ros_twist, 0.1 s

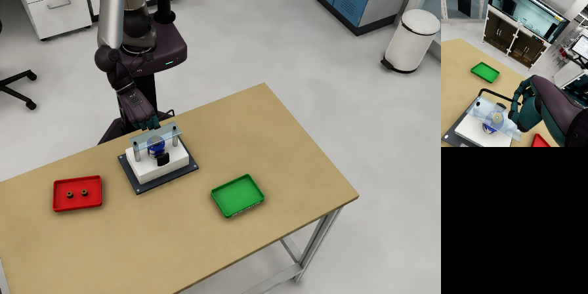R 527 -103 224, 9 20 -97, 99 12 12, 0, tips 18 38 105, 20 52 107, 7 45 63, -10 43 56, -22 42 51. Base. Camera 1347 -325 1255, -52 29 -80, 43 90 5

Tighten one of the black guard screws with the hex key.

twist: {linear: {x: 0.000, y: 0.000, z: 0.000}, angular: {x: 0.00, y: 0.00, z: 0.00}}
gripper: {position: 0.000}
thumb: {thumb_x: 0.000, thumb_y: 0.000, thumb_z: 0.000}
index: {index_x: 0.000, index_y: 0.000, index_z: 0.000}
middle: {middle_x: 0.000, middle_y: 0.000, middle_z: 0.000}
ring: {ring_x: 0.000, ring_y: 0.000, ring_z: 0.000}
little: {little_x: 0.000, little_y: 0.000, little_z: 0.000}
cmd_vel: {linear: {x: 0.000, y: 0.000}, angular: {z: 0.00}}
